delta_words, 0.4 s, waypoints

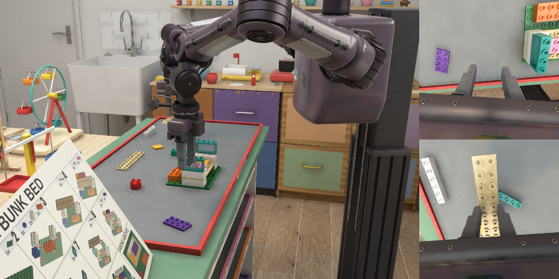R -133 420 1567, 0 100 0, 97 0 -26, 25. L -58 408 1046, 0 100 1, 42 -1 91, 39. Base. Camera 530, 0 32 95, 100 0 0

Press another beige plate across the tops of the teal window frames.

R right 38 up 24 near 156 tipaway 0 close 10 L left 16 down 65 near 113 cw 13 B500500500
